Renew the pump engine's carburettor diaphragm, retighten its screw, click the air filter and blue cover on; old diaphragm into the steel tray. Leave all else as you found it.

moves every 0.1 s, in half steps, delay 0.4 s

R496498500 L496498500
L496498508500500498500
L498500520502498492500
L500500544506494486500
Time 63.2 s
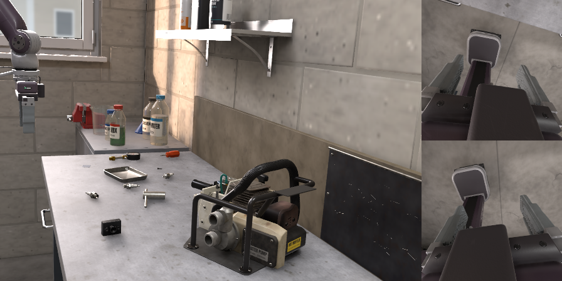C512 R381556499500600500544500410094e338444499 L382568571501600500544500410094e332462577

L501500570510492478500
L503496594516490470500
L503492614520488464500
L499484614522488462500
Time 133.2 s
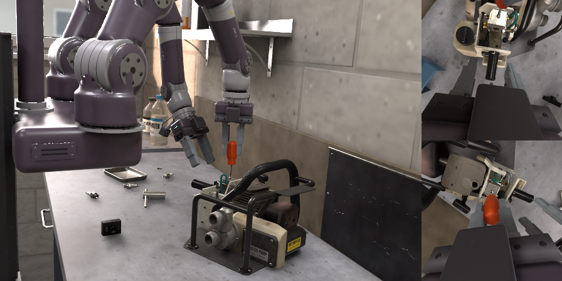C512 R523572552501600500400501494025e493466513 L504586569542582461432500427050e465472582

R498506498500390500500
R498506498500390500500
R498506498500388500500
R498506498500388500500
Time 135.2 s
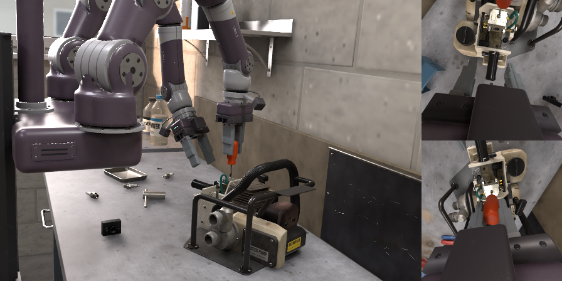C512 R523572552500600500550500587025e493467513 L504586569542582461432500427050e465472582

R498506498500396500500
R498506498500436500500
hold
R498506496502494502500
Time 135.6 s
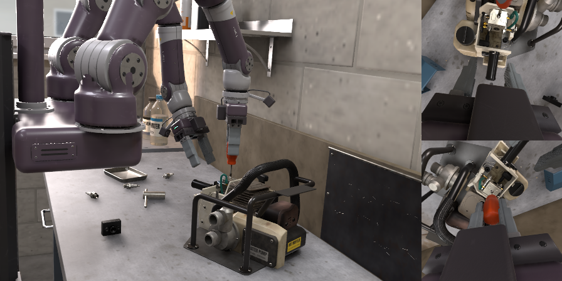C512 R523572552500600499470501595025e493467513 L504586569542582461432500427050e465472582

hold
R498506498500498500500
hold
hold
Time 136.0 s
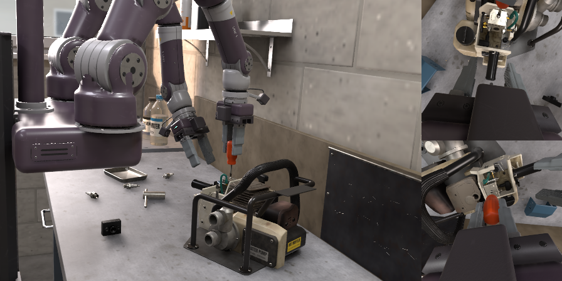C512 R523572552500600499436501577025e493466513 L504586569542582461432500427050e465472582

R498500498e496508494
R498496498500506500500e496506492
R498494498500542500500e498500496
R498496498502580500500
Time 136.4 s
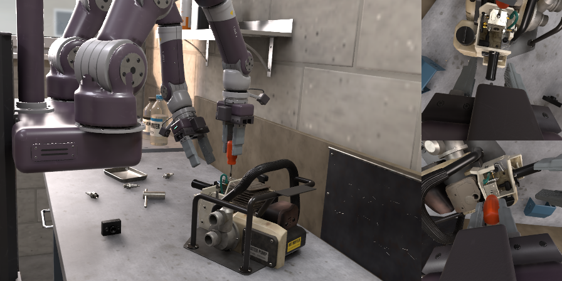C512 R523572552500600500436500577025e493466513 L504586569542582461432500427050e465472582

R498498496500596500500
R498498496500600500500
R498498498500600500500
R498498498500602500500
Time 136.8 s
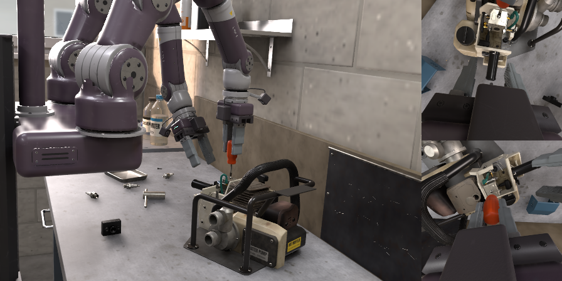C512 R523572552500600500455500589025e492467512 L505586569542582461432500427050e464472582

R498498498500602500500
R498498498500602500500
R498500498500600500500
R500500498500600500500
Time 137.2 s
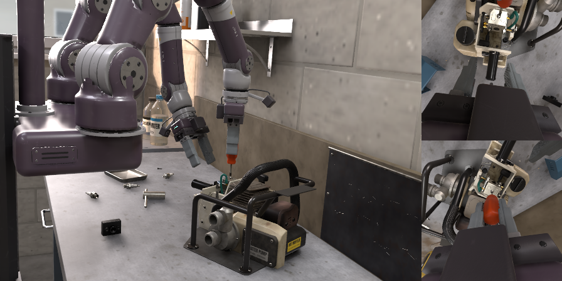C512 R523572552500600500528500596025e492467512 L504586569542582461432500427050e464472582

R500498498500602500500
R498498498500602500500
R498498498500600500500
R498498498500600500500
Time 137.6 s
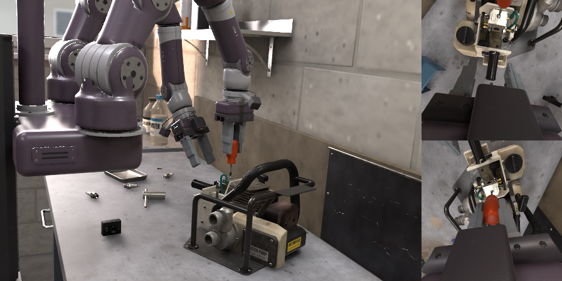C512 R523572552500600500587500549025e493467512 L504586569542582461432500427050e464472582

R498498498500602500500
R498498498500600500500
R498498498502600498500
R498500498502594498500
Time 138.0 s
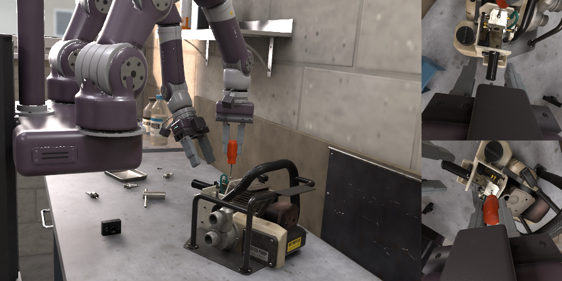C512 R523572552500600500597500474025e492467512 L504586569542582461432500427050e464472582

R498504496500558500500
R500508496500512500500
R500506498500460500500
R500506498500420500500
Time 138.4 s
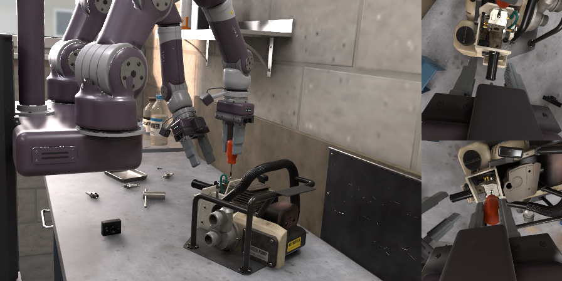C512 R523572552500600500552500414025e492467512 L505586569542582461432500427050e464472582

R500506498500402500500
R500506498500396500500
R498506498500396500500
R498506498500398500500
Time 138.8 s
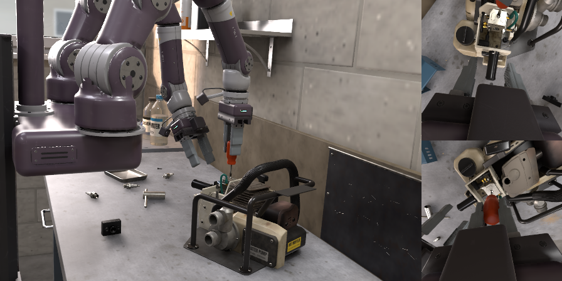C512 R523572552500600500556500417025e493467512 L504586569542582461432500427050e464472582

R498506498500396500500
R498506498500396500500
R498506498502396500500
R498506498502396500500
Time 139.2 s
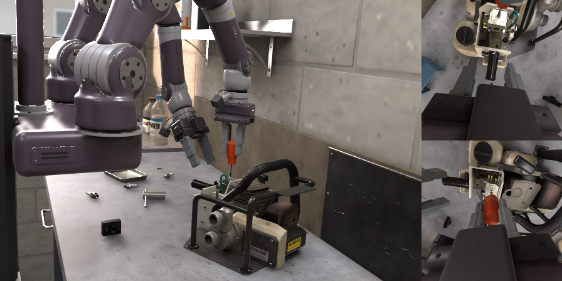C512 R523572552499600500598501478025e493467512 L504586569542582461432500427050e464472582

R498506498500398500500
R498506498500396500500
R498506498500396500500
R498506498502396500500
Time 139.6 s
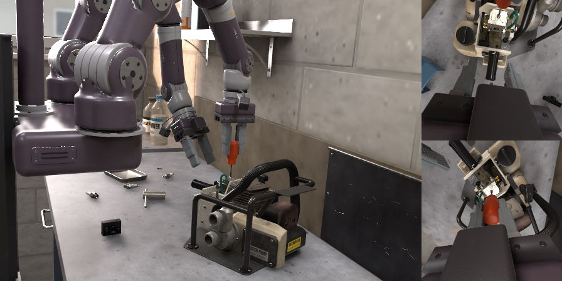C512 R523572552499600500585501553025e493467512 L504586569542582461432500427050e464472582

R498506498502396500500
R498506498500398500500
R496506498500398500500
R496506498500404500500
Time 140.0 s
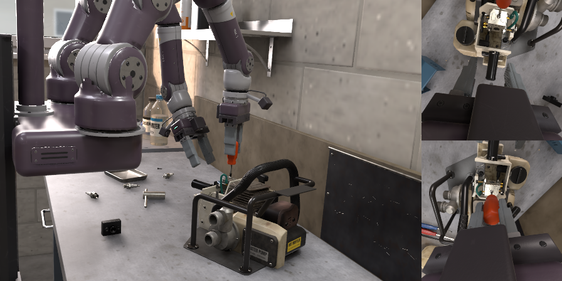C512 R523572552500600499524501597025e493468512 L504586569542582461432500427050e464472582

R496506496500438500500
R498506496500476500500
hold
hold
